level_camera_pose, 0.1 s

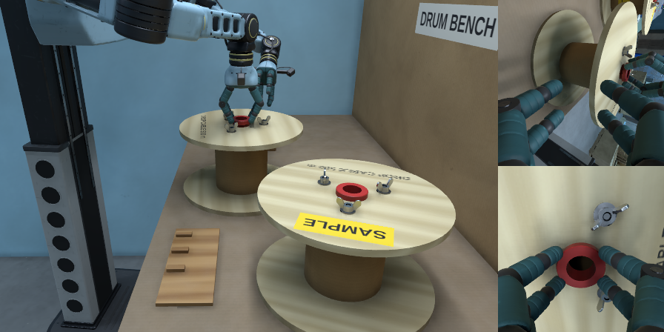R -20 292 1003, 0 100 0, -100 0 -3, 36, tips 19 -26 131, 19 26 131, -19 26 131, -19 -26 130. L 46 294 1234, -13 56 -82, -9 -83 -55, 38, tips 19 27 131, 19 -27 131, -19 -27 131, -19 27 131. Base. Camera 1299, 0 40 92, 100 0 0
R495573501500600500400500497036t500500500i500500500m500500500r500500500 L511574558487556418491417445038t500500500i500500500m500500500r500500500 B500500500

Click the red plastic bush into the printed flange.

R495576501500600500400500497020t500509498i501485496m501485496r501514496 Lt500499500r500499500
